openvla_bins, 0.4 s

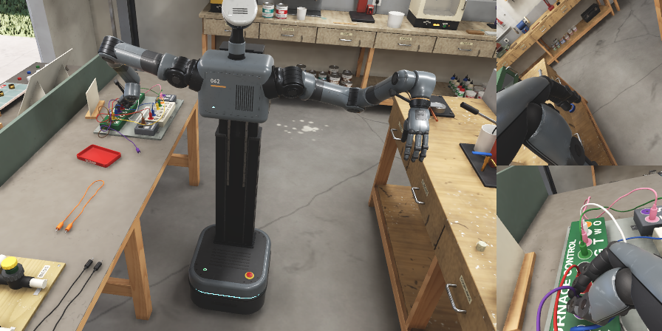R -683 -315 2139, -75 47 47, 31 -38 87, 0, tips 18 36 124, 24 51 124, 6 44 65, -13 42 57. L 539 -60 1375, -5 82 56, 13 -55 82, 96, tips 17 13 122, 29 -106 123, 6 -107 125, -18 -107 121. Base. Camera 1057, 5 -83 -56

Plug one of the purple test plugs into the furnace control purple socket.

128 128 128 128 128 128 0 128 128 128 128 128 128 128 128 128 128 128 128 128 128 128 128 128 128 255 128 128 128 128 128 128 128 128 128 128 128 128 128 128 128
